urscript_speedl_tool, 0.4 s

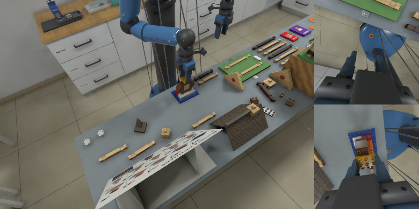R 76 630 629, 0 100 0, -46 0 89, 41. L 316 599 936, 0 100 0, -79 0 -61, 50. Base. Camera 750, -9 80 59, 99 11 0

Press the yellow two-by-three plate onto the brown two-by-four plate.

speedl(in_tool([0.000, 0.001, 0.024, 0.00, 0.00, 0.00]), a=5) # right
rq_move(171) # right
speedl(in_tool([0.000, 0.000, 0.000, 0.00, 0.00, 0.00]), a=5) # left
rq_move(120) # left
set_base([0.000, 0.000, 0.000])
